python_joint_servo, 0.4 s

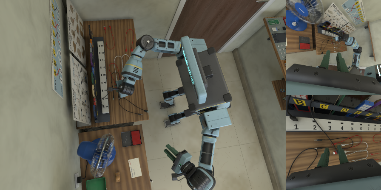R joints 138 14 -109 82 87 -92 -123, 603 -123 119, 24 -36 -90, 8 -92 39, 27. L joints 108 65 -15 99 121 -98 -140, 429 345 430, 39 -75 -53, -35 -66 67, 22. Torso joints 357. Base. Camera 669 304 1436, -17 -25 -95, -97 22 11
right.servo_j([2.404, 0.243, -1.894, 1.423, 1.513, -1.611, -2.145])
right.gripper.move(0.027)
left.servo_j([1.882, 1.140, -0.255, 1.732, 2.106, -1.717, -2.445])
left.gripper.move(0.022)
torso.move(0.357)
base.move(0.000, 0.000, 0.000)

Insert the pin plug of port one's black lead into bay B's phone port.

right.servo_j([2.349, 0.358, -1.791, 1.252, 1.837, -1.745, -2.650])
left.servo_j([1.892, 1.136, -0.258, 1.729, 2.104, -1.721, -2.442])
torso.move(0.355)
